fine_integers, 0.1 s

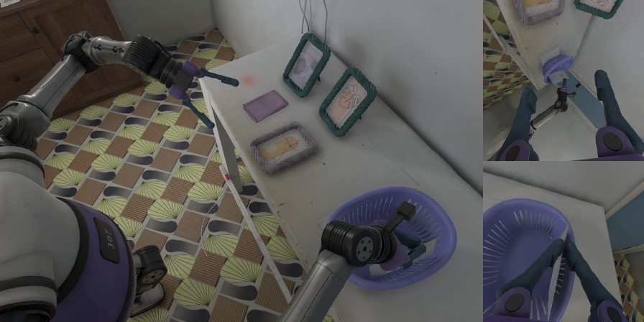R 774 -341 158, 77 -16 -62, -14 -99 9, 1. L 549 117 288, 62 -57 -55, 78 35 51, 100. Camera 414 -456 865, 15 56 -81, 91 -41 -11
77444,-34060,15771,27075,-1279,12895,94,54920,11734,28754,13892,16404,-500,10000

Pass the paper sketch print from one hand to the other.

77436,-34063,15741,27083,-1291,12897,0,54645,10556,29125,15689,14298,1204,10000
